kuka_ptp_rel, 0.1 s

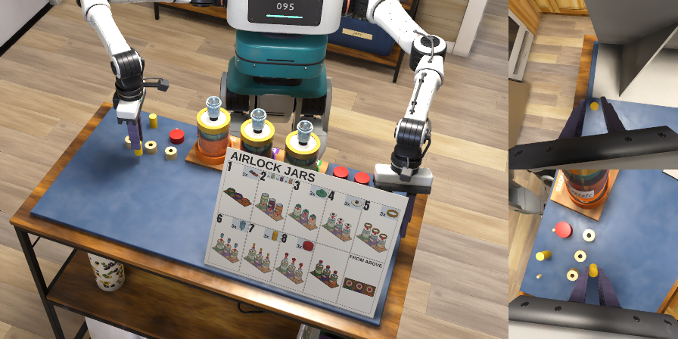R joints 114 66 -117 99 -81 84 123, 450 -383 90, 0 0 -100, 100 -5 0, 21. L joints 93 27 -96 47 89 -70 18, 712 282 92, 34 -1 -94, -4 -100 0, 37. Torso joints 378. Base. Camera 1689 -67 1318, -69 0 -73, -4 100 4

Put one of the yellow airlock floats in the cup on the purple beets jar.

R: PTP_REL {A1 0.75, A2 -2.70, A3 1.38, A4 -1.12, A5 1.63, A6 1.55, A7 1.53}
R: GRIP(10.9)
